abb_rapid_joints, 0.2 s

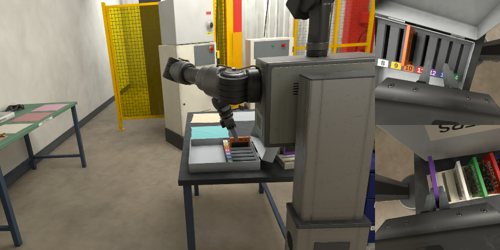R joints 89 36 -116 118 -33 -1 68, 423 -93 126, -6 57 -82, 99 11 0, 9. L joints 98 39 -121 108 -46 6 68, 497 206 131, 0 -34 -94, -100 -1 0, 28. Torso joints 792. Base. Camera -895 367 662, 95 6 -31, 4 -100 -6
T_ROB_R: MoveAbsJ [89.0,36.3,-116.2,117.7,-33.1,-0.9,68.4], vmax, fine, tool0;
T_ROB_R: g_MoveTo 8.6;
T_ROB_L: MoveAbsJ [97.8,39.2,-120.5,107.7,-45.5,5.9,67.6], vmax, fine, tool0;
T_ROB_L: g_MoveTo 27.6;
Set_torso [792.3];
Set_base [0.0,0.0,0.0];

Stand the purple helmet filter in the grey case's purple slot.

T_ROB_R: MoveAbsJ [88.0,37.7,-117.9,126.9,-31.7,-9.6,72.3], vmax, fine, tool0;
T_ROB_R: g_MoveTo 5.8;
T_ROB_L: MoveAbsJ [98.0,42.6,-121.3,119.1,-45.5,-0.9,72.4], vmax, fine, tool0;
